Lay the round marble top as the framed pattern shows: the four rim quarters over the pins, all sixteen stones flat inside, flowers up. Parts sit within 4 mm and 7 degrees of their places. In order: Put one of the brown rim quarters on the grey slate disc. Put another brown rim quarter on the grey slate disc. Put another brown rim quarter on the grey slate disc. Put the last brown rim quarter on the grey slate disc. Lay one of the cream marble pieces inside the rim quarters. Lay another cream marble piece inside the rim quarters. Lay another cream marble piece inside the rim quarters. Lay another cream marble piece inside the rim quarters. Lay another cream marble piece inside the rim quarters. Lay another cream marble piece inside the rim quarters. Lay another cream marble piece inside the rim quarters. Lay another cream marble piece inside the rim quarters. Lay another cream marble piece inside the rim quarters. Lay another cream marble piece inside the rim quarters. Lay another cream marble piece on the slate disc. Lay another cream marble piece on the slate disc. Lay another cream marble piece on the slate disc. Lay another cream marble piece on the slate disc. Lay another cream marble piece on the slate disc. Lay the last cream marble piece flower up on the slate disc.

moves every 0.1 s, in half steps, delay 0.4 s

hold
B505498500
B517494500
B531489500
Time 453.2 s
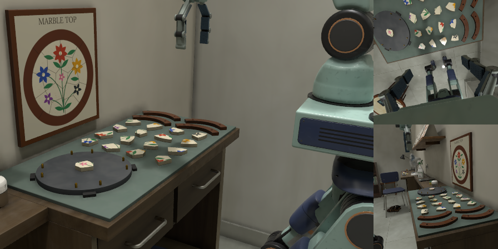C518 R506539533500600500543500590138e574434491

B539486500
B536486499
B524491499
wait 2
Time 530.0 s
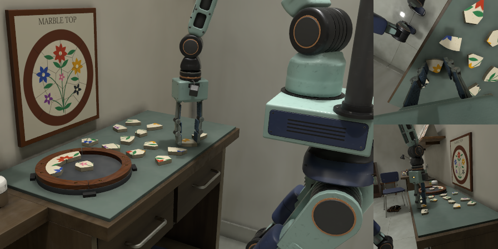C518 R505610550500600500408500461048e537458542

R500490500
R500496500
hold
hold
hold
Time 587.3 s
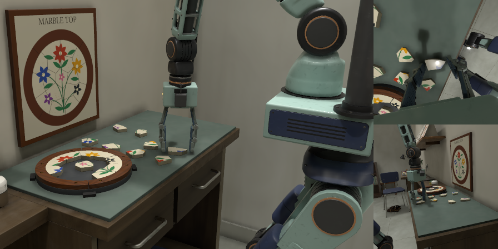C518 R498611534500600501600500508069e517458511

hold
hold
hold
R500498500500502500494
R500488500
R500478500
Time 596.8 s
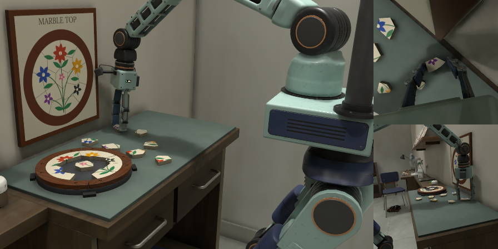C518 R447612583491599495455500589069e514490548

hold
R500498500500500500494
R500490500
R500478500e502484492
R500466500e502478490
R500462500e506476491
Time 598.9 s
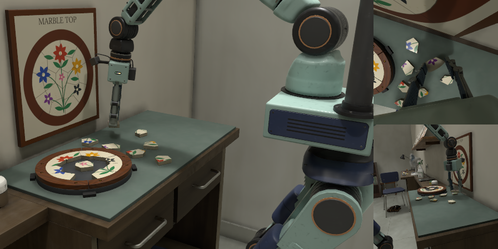C518 R446601558489599501504499600056e511471527

R495500385500566500500
R495500385500566500500
R495502385500568500500
R495506385498566500500
R497508385498566500500
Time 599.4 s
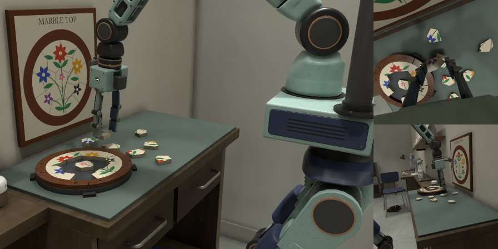C518 R445600530491599506557500582056e507467504

R497508385500566500500e505530395
R495508393500562500500
R496510401500556500500
R498510420498548500500
R498508438498536500500
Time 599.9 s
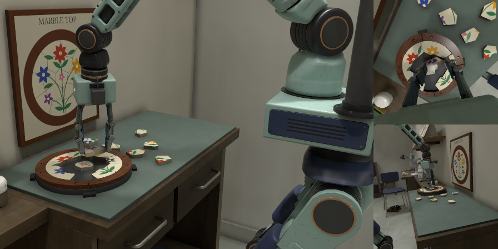C518 R444601499496599510594500533056e507469476

R498506461500524500500
R500504478500514500500
hold
R500500498
hold
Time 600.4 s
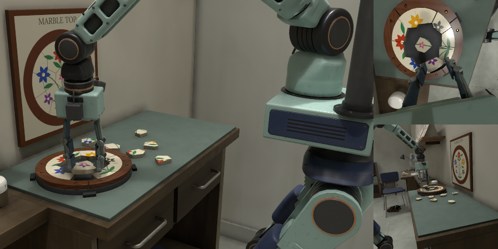C518 R444603477502599511599499490056e509477456

hold
hold
R500504500
R502508498
R502510498
R500508498
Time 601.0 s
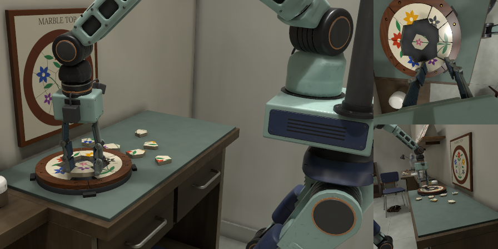C518 R443604475502599511599499486056e509478454

R500508498
R500506498
R500504500
R500502500500500502510
R498500500500500502509
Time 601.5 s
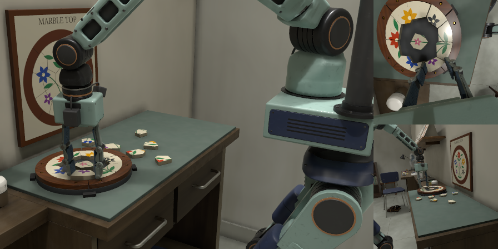C518 R444606475502599511599499486056e509479454

R500500498500500500500
hold
hold
hold
R500492500
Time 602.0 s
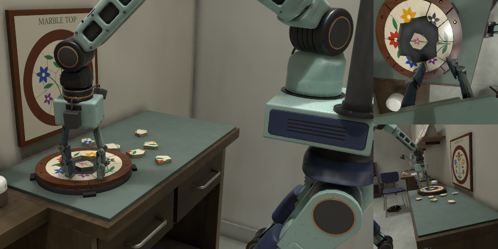C518 R444606475501599511599500486065e509479454

R501484504500498500500
R508482520500488500500
R518486540498476500489
R530486565496462499500
R540484584496450499500
R547484601496440499500
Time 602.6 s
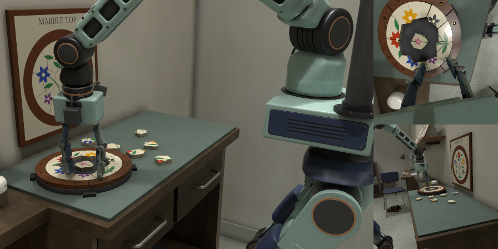C518 R444604475501599511599500488065e509478454

R551488610496434499500
R554494615496432497500
R556498616497430495500
R554504613497430495500
R553510613497432495500
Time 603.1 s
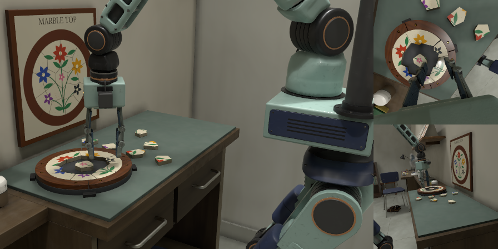C518 R454600497497600507595500531054e511466470

R551514608499436496500
R547516599499440496500
R539516579499450496500
R530514563498462498500
R518510540500476498500
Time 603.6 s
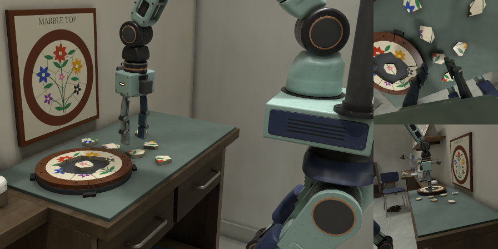C518 R468601527498600502557500582054e514459501

R511506525500486498500
R504504509
hold
R500500500502500500500
hold
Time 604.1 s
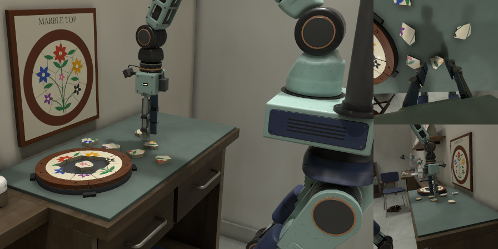C518 R476605544500600500524500597054e517460520

hold
R500514500
R500526498
R500528498
R500520500
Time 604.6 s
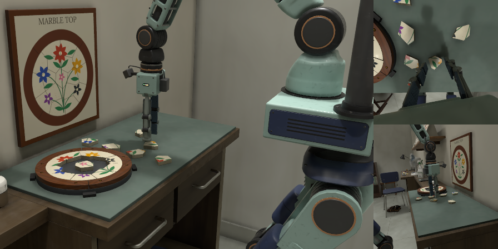C518 R477605545500600501522500598054e517461520

R502514500
hold
R500502500
R500500500500498500483
hold
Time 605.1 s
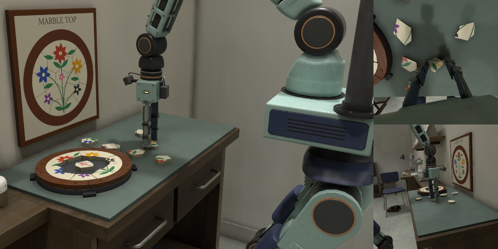C518 R477611545500600500522500597054e515464522

hold
hold
hold
hold
R500498500500500500494
R500488500
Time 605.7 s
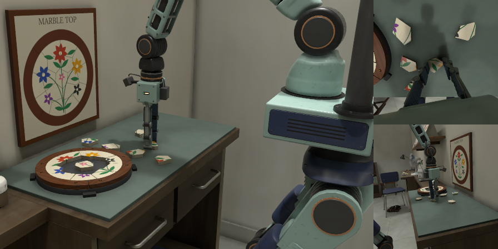C518 R477611545500600500521500598042e514465522

R500476500
R500468500
R500466500
R500472500
R500484500
R500494500
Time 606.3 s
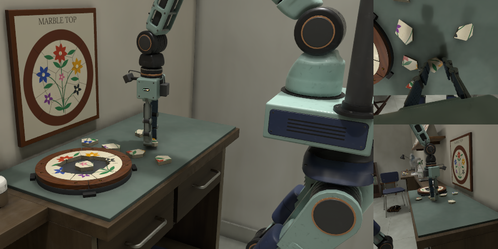C518 R477608545500600501521500598041e516463521

R500498500
hold
hold
R488494487500492500500
R475490470500480500500
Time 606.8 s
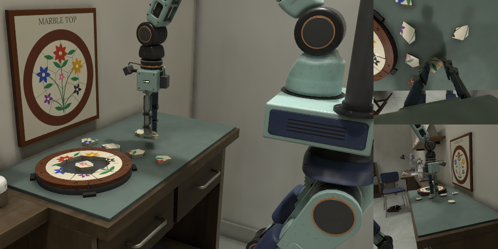C518 R477603545500600500521500598041e519459520

R461486451500468500500
R451488439500460500500
R441490429500452500500e481506463
R437492420500448500500
R435498417500446500500
R435504419500446502500
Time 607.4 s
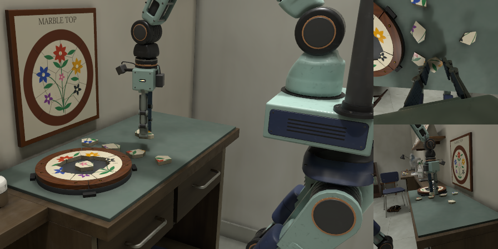C518 R472601539500600500508500600041e518459517

R438510424500448502500
R443512431500454502500
R453512441500462500500
R464510456500470500500
R477508471500480502500
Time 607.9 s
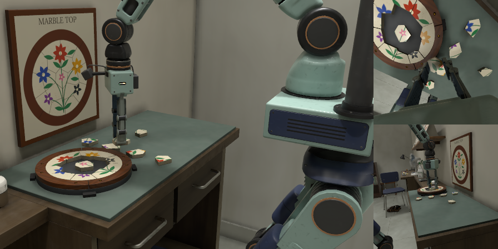C518 R455600518500600500460500592041e512462508

R487506483500490502500
R493502494500496502500
hold
hold
hold
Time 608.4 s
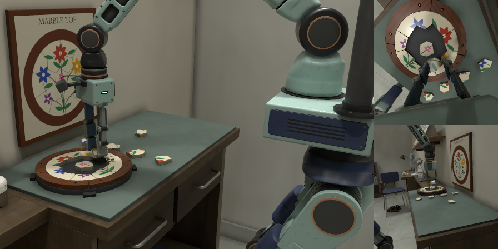C518 R444603504500600500433500574041e506469504

hold
R500506500
R500510498
R500510498
R502510500
R502510500
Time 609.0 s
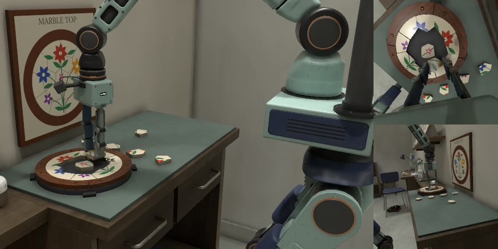C518 R443603503499600500431499573041e505470504

R500510500
hold
R500500500500500500510
R500500500500500500509
hold
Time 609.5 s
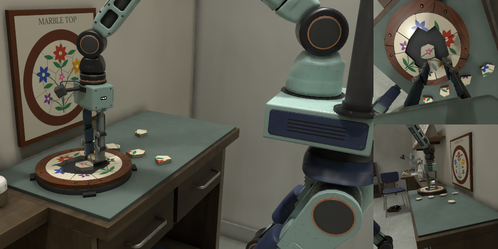C518 R444606503499600500431499573041e504471504

R500500500
hold
hold
hold
R500492500
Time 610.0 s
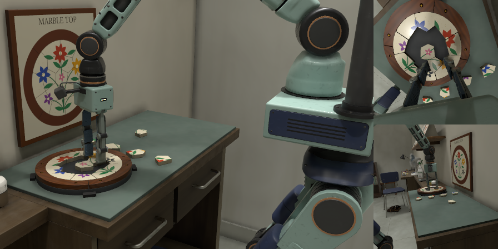C518 R443607503499600500431499573050e504472504

R502484502500502500500
R509482508500512500500
R517486516500524498510
R527488526500540500500
R536486534498552500500
R543488541498562500500
R546492544500568500500
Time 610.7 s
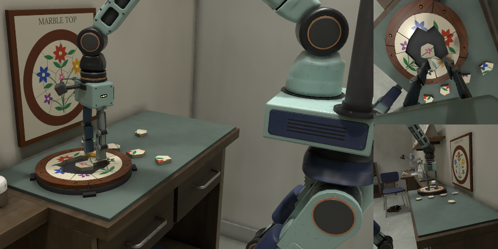C518 R444604504499600500434499575050e505470504

R550500545500570500500
R548504544500570500500
R544510544500566498500
R541514539500558498500
R536516534500550500500
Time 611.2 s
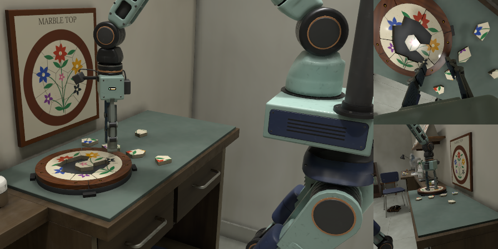C518 R454601513499600500479500598060e510463504

R527514526500538500500
R517510516500524500500
R509508508500514500500
hold
hold
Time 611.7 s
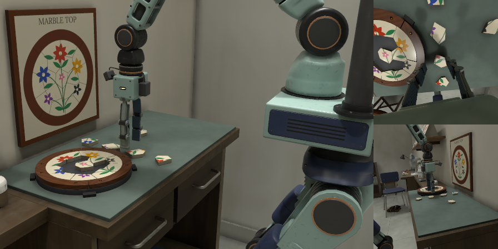C518 R466604524499600500536500593060e513461505

hold
R502512498500498498500
R503524496
R500526498500498500500
R500520498
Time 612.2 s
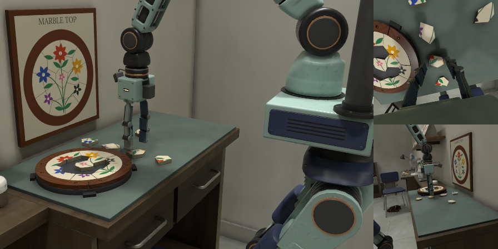C518 R468605527499600500548500588060e512461506

R500514500
hold
R500502500
R500500500500500500483
hold
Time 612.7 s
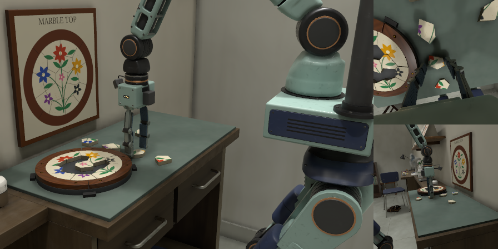C518 R468610526500600500547500588060e510464507

hold
hold
hold
hold
R500498500500500500494
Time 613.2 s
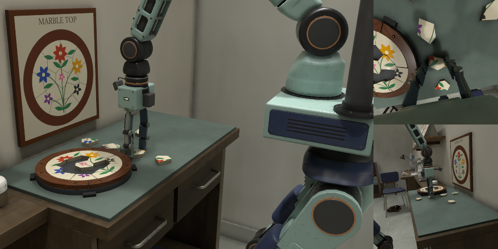C518 R468611526500600500547500588052e509465507

R500490500
R502478500
R500466500
R500464500
R500472500
R500484500
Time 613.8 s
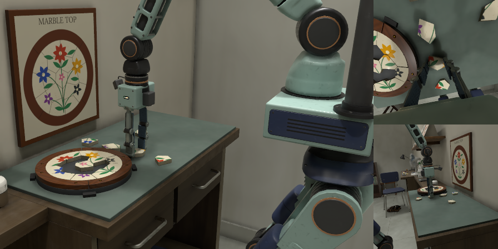C518 R468609526500600500547500588047e511463507

hold
R500498500
hold
hold
R486494489500498500500
